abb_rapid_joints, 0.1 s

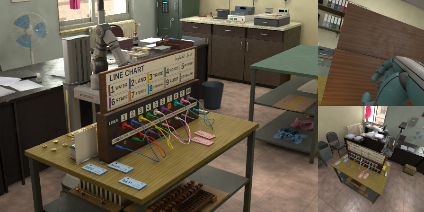R joints 26 12 22 140 -8 -51 34, 528 18 196, 69 37 -62, 72 -41 55, 14, tips 13 21 90, 14 58 91, 6 37 62. Torso joints 553. Base. Camera 2144 -2024 942, -58 75 -32, 79 61 -1
MoveAbsJ [26.0,11.8,22.0,140.1,-8.2,-51.2,33.9], vmax, fine, tool0;
g_MoveTo 14.0;
Set_thumb [13.4,20.7,90.0];
Set_index [14.1,58.1,91.2];
Set_middle [5.7,36.6,62.3];
Set_torso [552.5];
Set_base [0.0,0.0,0.0];

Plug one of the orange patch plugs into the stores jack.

MoveAbsJ [31.5,18.8,18.9,135.7,-32.6,-54.2,41.9], vmax, fine, tool0;
g_MoveTo 14.1;
Set_index [14.1,57.9,91.1];
Set_middle [5.7,36.7,62.4];
Set_base [0.1,-0.2,0.0];
